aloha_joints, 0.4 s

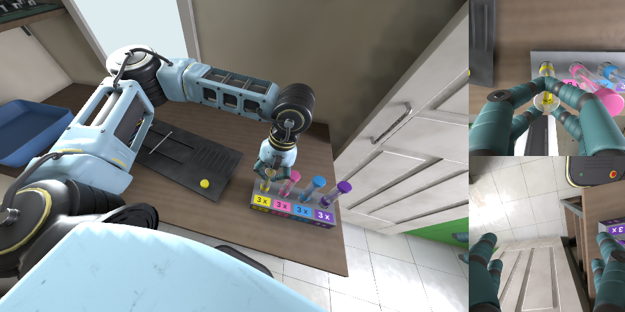R joints 24 125 -18 126 -58 80 110, 327 -386 250, 0 0 -100, 0 100 0, 112, tips 19 -66 131, 19 66 131, -19 66 131, -19 -66 131. L joints 100 28 -94 115 -82 87 7, 373 40 171, 0 0 -100, 19 -98 0, 0, tips 19 1 130, 19 -5 130, -19 -11 130, -19 11 131. Torso joints 654. Base. Head 26 53. Camera 119 31 565, 53 26 -80, 44 -90 0
[1.737, 0.495, -1.635, 2.005, -1.437, 1.526, 0.127, 0.00, 0.019, 0.001, 0.130, 0.019, -0.005, 0.130, -0.019, -0.011, 0.130, -0.019, 0.011, 0.131, 0.421, 2.182, -0.309, 2.195, -1.014, 1.396, 1.920, 1.00, 0.019, -0.066, 0.131, 0.019, 0.066, 0.131, -0.019, 0.066, 0.131, -0.019, -0.066, 0.131, 0.654, 0.000, 0.000, 0.000, 0.454, 0.933]

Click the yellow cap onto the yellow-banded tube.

[1.737, 0.495, -1.635, 2.004, -1.436, 1.526, 0.126, 0.23, 0.018, 0.022, 0.131, 0.019, -0.024, 0.131, -0.019, -0.024, 0.131, -0.019, 0.024, 0.132, 0.420, 2.182, -0.308, 2.195, -1.014, 1.396, 1.920, 1.00, 0.019, -0.066, 0.131, 0.019, 0.066, 0.131, -0.019, 0.066, 0.131, -0.019, -0.066, 0.131, 0.654, 0.000, 0.000, 0.000, 0.454, 0.933]
